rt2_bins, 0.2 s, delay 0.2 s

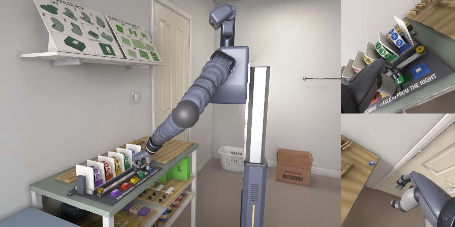R 384 -521 193, 0 0 -100, 92 -40 0, 35, tips 15 21 124, 23 71 125, 6 72 125, -10 40 66, -21 39 60. L 434 234 23, 0 0 -100, -98 19 0, 19, tips 15 -29 124, 23 -63 125, 6 -63 125, -10 -43 56, -22 -42 51. Base. Camera 26 1241 492, 25 -96 -16, -97 -25 0

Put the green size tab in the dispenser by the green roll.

0 128 128 128 128 128 128 161 128 128 128 128 128 128 128 128 128 128 128 128 128 128 128 128 128 136 128 128 128 162 128 131 128 128 123 128 128 123 128 128 130 132 129 129 130 128 128 128
